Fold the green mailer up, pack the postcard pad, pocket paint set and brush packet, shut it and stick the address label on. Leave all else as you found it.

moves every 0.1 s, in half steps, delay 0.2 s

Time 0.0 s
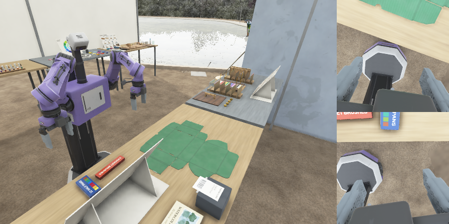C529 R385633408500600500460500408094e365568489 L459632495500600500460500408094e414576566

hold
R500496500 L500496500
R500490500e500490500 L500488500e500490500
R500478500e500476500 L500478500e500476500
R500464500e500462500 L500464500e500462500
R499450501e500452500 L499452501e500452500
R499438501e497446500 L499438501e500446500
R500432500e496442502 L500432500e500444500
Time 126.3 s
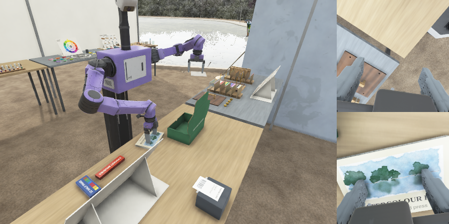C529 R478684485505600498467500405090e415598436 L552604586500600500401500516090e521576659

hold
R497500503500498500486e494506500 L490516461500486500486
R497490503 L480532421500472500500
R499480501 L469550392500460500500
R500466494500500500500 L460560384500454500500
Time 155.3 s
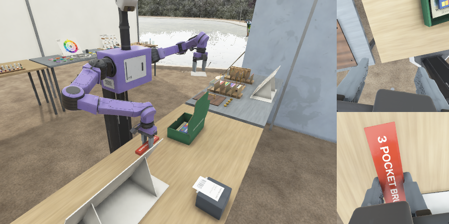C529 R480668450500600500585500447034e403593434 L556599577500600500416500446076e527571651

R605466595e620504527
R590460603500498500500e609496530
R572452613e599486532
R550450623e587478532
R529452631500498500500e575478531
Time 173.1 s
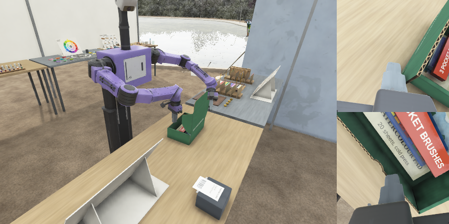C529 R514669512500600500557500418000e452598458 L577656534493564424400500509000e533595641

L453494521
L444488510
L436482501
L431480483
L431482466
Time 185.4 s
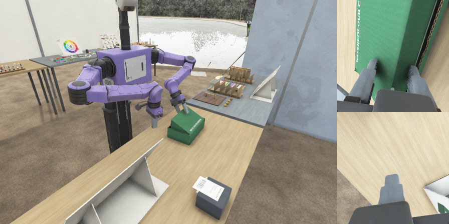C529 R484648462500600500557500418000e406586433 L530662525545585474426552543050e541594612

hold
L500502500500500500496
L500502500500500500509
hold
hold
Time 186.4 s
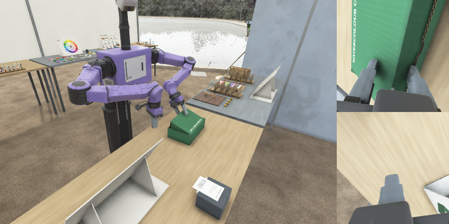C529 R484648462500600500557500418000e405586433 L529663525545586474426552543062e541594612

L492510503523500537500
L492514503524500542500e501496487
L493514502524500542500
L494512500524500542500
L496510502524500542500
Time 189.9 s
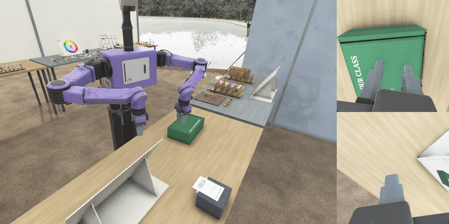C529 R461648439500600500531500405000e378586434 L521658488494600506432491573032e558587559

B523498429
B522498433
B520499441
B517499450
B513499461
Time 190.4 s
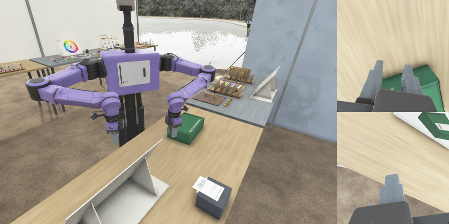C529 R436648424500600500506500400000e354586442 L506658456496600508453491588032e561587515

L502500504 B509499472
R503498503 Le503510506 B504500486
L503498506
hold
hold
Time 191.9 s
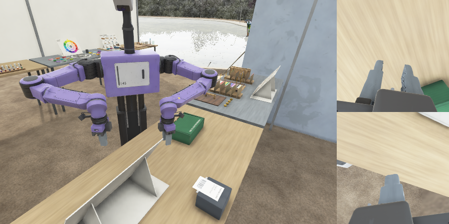C529 R427648421500600500497500400000e347585445 L504659441501600498457502590032e560588502

L556512413455482480500e500514503
L556514413455482480500e497516500
L555514412454482482500e494518497
L555514412454484482500e493520496
L552514412454484482500e488524492
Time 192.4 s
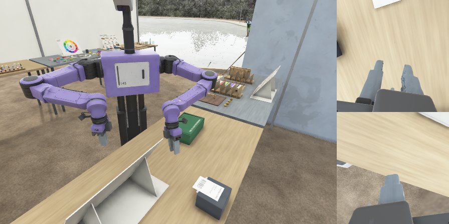C529 R427648421500600500497500400000e347585445 L515662424516594470449533579032e559591502

L549514412454484482500
L544514415454482482500
L539512417455482480500
L534510417455482480500
L527510418455482480500e458538472
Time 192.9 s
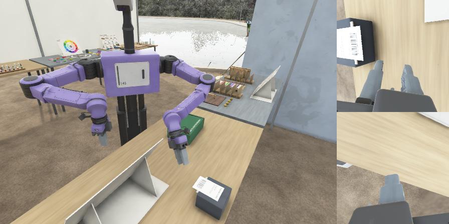C529 R427648421500600500497500400000e347585445 L525665406532579447446561558032e556595499

L520508423457484482500
L509506446468490487500
L505504469480494492500
L500502489
hold
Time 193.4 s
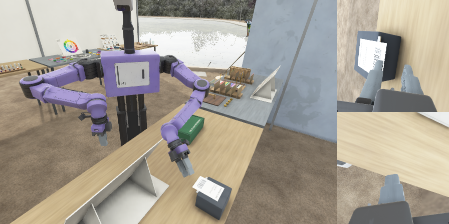C529 R427648421500600500497500400000e347585445 L529666393545560434449578537032e548601494

hold
L500500500
L503500497
L518504489
L535510480
L546512474
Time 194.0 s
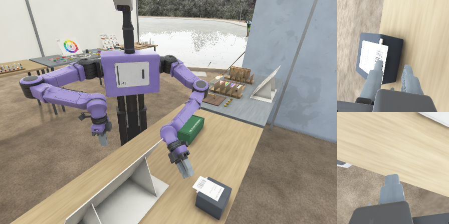C529 R427648421500600500497500400000e347585445 L529666393545559433449579535032e548602493

L547512473
L542508476
L533504479
L521502487
hold
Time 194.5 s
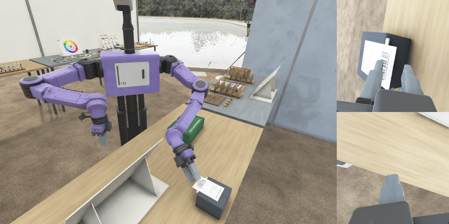C529 R427648421500600500497500400000e347585445 L537669388546559433449579535032e547601492

hold
hold
hold
L500500500500500500468
hold
hold
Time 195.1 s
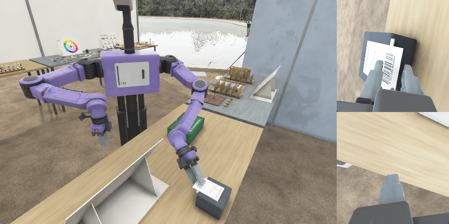C529 R427648421500600500497500400000e347585445 L539669387545559433449579535032e547601492

hold
hold
hold
hold
hold
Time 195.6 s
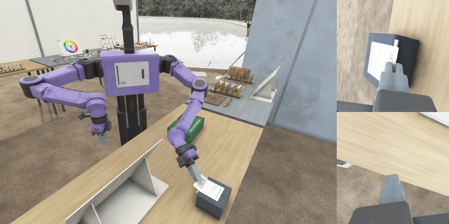C529 R427647421500600500497500400000e347585445 L538666387547557432451581534003e547600492

L506508497
L510490495e509494505
L514468491e513484504
L514452491e517480508
L514428491
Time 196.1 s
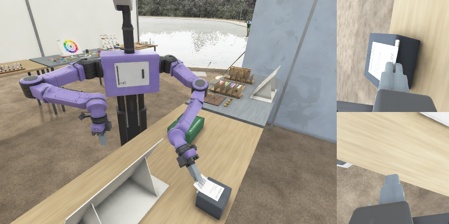C529 R427647421500600500497500400000e347585445 L539665386546557432451580534001e548600493

L512410492
L506400497
L500388500
L499400501e519460509
L499432501
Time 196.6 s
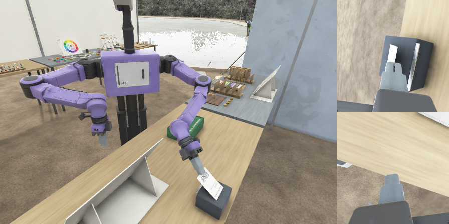C529 R427648421500600500497500400000e347585445 L541650385545559433449579535000e552592494

hold
hold
hold
hold
hold
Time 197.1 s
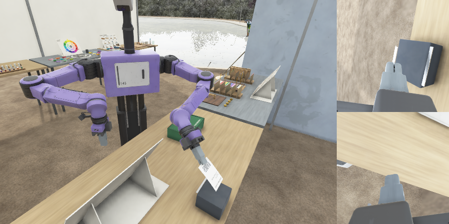C529 R427648421500600500497500400000e347585445 L541640385545559433449579535000e553589495

B499500502
B497500509
B494500520
L503500503 B491500531
R503498503 B488500541
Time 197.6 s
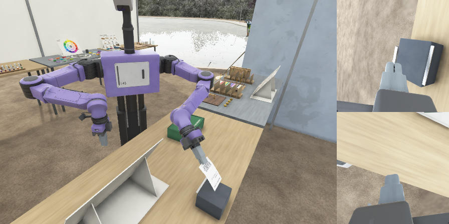C529 R428648421500600500499500400000e349585444 L543640387547559434449579534000e554589499

L504498504 B485499549
B482499557
R501500501 L502498504 B480499564
B478499570
B477498575
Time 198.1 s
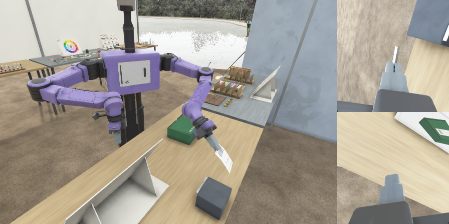C529 R447648429500600500516500401000e366585437 L566640416557559443444579525000e557589530

B476498579
R501498501 L501500501 B475498580
B474498580
B475498580
B476498578
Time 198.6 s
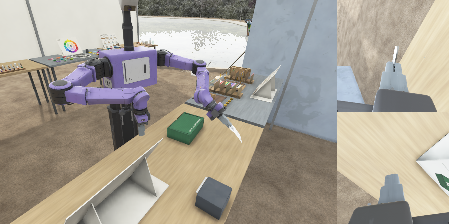C529 R474648447500600500544500410000e394585432 L591640469571559462439579507000e550589577

B476498575
B478498570
B480499564
B482499556
L498500496 B484499549
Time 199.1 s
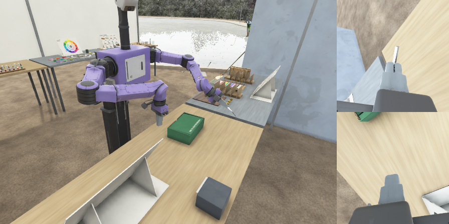C529 R494647473500600500567500426000e421585435 L600640526579559483439579490000e531589617

R499502499 B487499541
R499502499 B490499532
L500500497 B494499521
R498500496 L501500496 B497500511
L501500493
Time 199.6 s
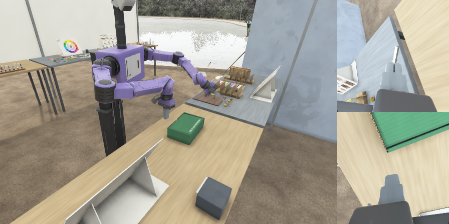C529 R501647489500600500578500437000e434585439 L598640558581559496442579481000e517589635

hold
hold
hold
R501500496 L494500497500502500500
R516510465500494500500 L465502470500514500500
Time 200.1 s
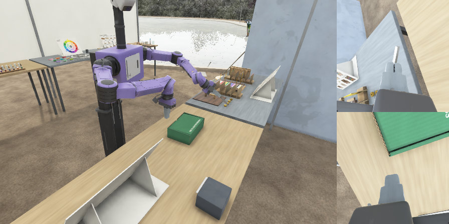C529 R501648489500600500579500438000e434585440 L597640559581559497442579480000e517589635

R533522429500488500500 L430504440500526500500
R545532402500484500500 L402504417500536500500e499500507
R551536389500482500500 L391504406500540500500e499504504
R553538385499480499500 L385504404500542500500e500504497
R550536391499480499500 L385506404500544500500e501504490
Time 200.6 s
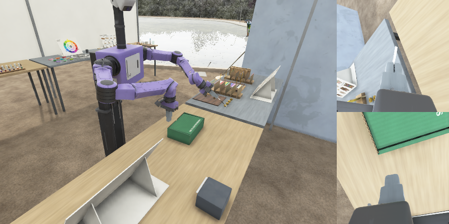C529 R506651479500600500582501443000e433587439 L587640551580559486440579488000e517588636

R535526421 L382506404500544500500e501504487
R520514453 L382506404500544500500e502506477
L382506404500544500500e502508472
L381506405500544500500e503504465
R501500499 L381506405500544500500e503502462
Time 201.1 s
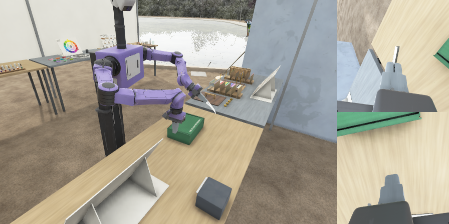C529 R514656462500600500587500451000e434589440 L564641531572558463439579506000e517589632

L381504405500544500500e501506455
L381504405499544501500e500508450
L386504411500542503500e500502450
L416504435499530501500e499504463
L451500465500518500500
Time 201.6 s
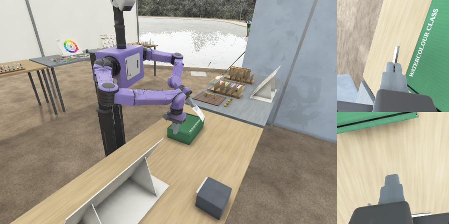C529 R514656462500600500587500451000e434589440 L541642512558559444444579524000e517590624

L480500487
hold
hold
hold
L489524503
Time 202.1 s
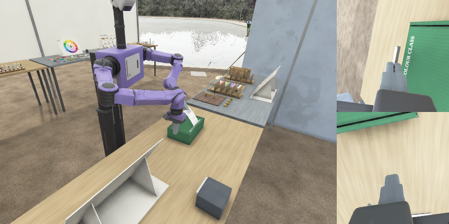C529 R514656462500600500587500451000e434589440 L533642506552559438446579530000e517590621

L478548509
L468562514
L468560517
L468556517
L471554517e490540507
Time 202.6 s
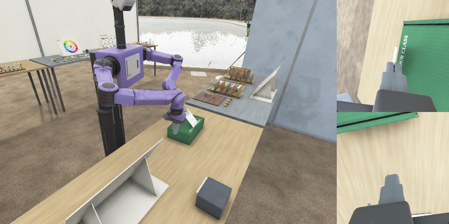C529 R514656462500600500587500451000e434589440 L530649507552559438446579530000e517595621

L474552514
L478552512
L482550511
L488546508
L492532506
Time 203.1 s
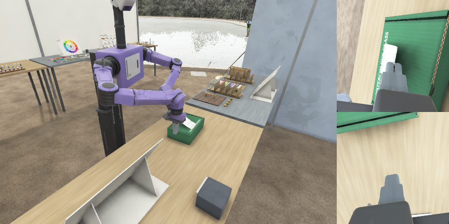C529 R514656462500600500587500451000e434589440 L524660510552559438446579530000e515602622

hold
hold
hold
hold
R523502540500500500513
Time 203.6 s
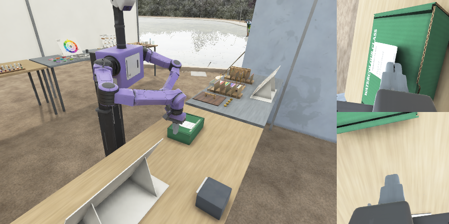C529 R514656462500600500587500451000e434589440 L523665511552559438446579530000e514604622

R547504579e560512529
R566506611501500501500e587514545
R574506623e597516557 L500500500
R575506628e597512566
R574508629e600510577
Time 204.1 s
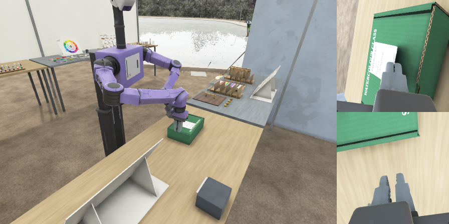C529 R521657473500600500587500451013e445591446 L523665511552559438446579530000e514604622

R572510628500498500500e592510583
R568518621e585512588
R553538593e564522576
R536558561e537532557
R518560530
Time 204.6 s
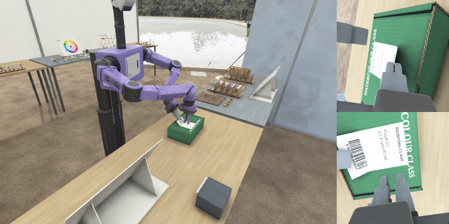C529 R535659498499600500588501452013e463593462 L523665511552559438446579530000e514604622

R508548512
R501534501
R500526500
hold
hold
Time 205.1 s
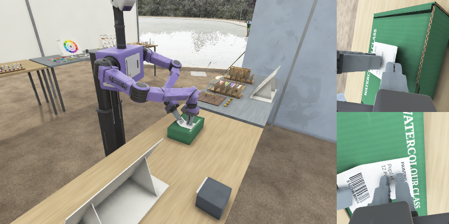C529 R538669503499600500588501452013e465597466 L523665511552559438446579530000e514604622

hold
hold
L500500500500500500514
hold
hold
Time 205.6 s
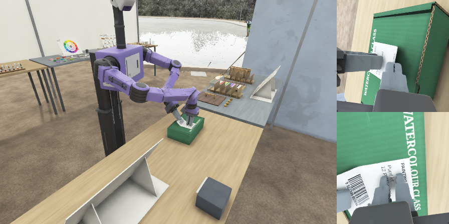C529 R538669503500600500588500452013e465598466 L523665511552559438446579530000e514604622

R500512500
hold
hold
L492500506
L474496517
L473492538504498504500
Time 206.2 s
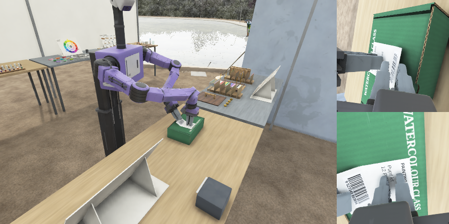C529 R538669503500600500588500452013e465598466 L523665511552559438446579530014e514604622

L494486562512494508500
R500512500499500499500 L528480584520492513500e512454560
R500512500495500490500 L562476598528488517500e512438569
R500512500492500488500 L584472603532486522500e510428572
R500512500494500489500 L594472604533486523500
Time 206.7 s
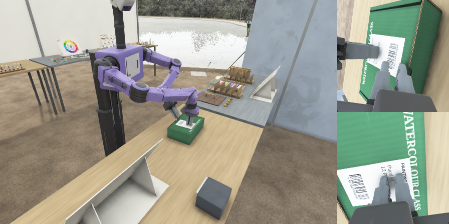C529 R538669503501600500588499452013e465598466 L521662521551565443442575533014e515599630

L596470606532486524500
L597470607532486524500
L599468608532486524500e493438551
L599468608535484524500e493448540
L582472590528488520500
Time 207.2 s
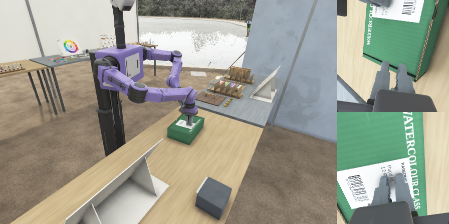C529 R538669503507600497588492452013e464597464 L539657542544582464429557541014e516585643

L554482559519492515500
hold
hold
hold
L503500500
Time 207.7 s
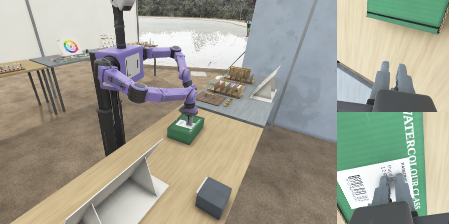C529 R538669503507600497588493452013e464597464 L551653556537591479421542544014e515580646

hold
R500508500
R500498500
R500488500
R500476500
R485474508502500504500
